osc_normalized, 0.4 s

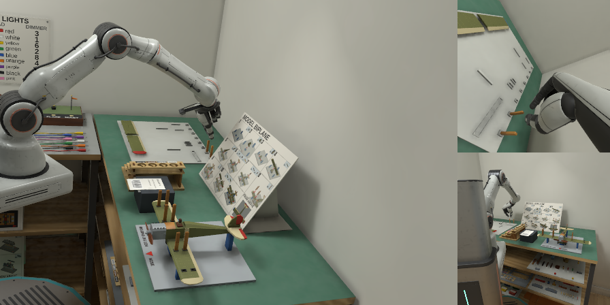R 841 -93 103, 41 -14 -90, 51 86 9, 5, tips 22 48 177, 22 85 178, 9 62 105, -14 57 94, -31 56 85. Base. Camera -599 -1291 793, 74 56 -38, 64 -75 16

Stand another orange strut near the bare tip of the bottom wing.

[-0.003, -0.001, -0.022, 0.000, 0.000, 0.000, 0.93, 0.000, 0.000, 0.000, 0.000, 0.000, 0.000, 0.000, 0.000, 0.000, 0.000, 0.000, 0.000, 0.000, 0.000, 0.000, 0.000, 0.000, 0.000]
